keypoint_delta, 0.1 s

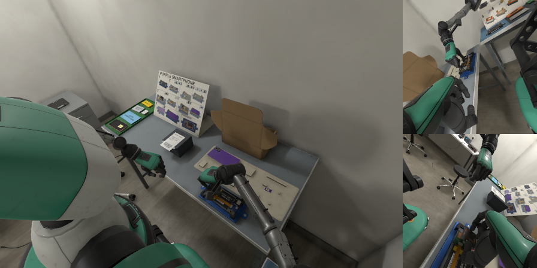R -62 710 427, -1 100 1, -76 -2 65, 15, tips 17 26 106, 18 67 108, 7 44 65, -10 42 58, -22 41 53. L -289 688 496, 13 99 -4, -95 14 27, 8, tips 17 -31 106, 18 -63 107, 6 -44 74, -10 -40 66, -21 -39 60. Base. Camera 760, -9 67 73, 99 14 0

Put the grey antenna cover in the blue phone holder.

R502516497495501502502501496t500501499i500496499m500500500r500499500l500500500 L500500501495501501504500498t500500501i500500500m500500500r500500500l501500500 B500500500
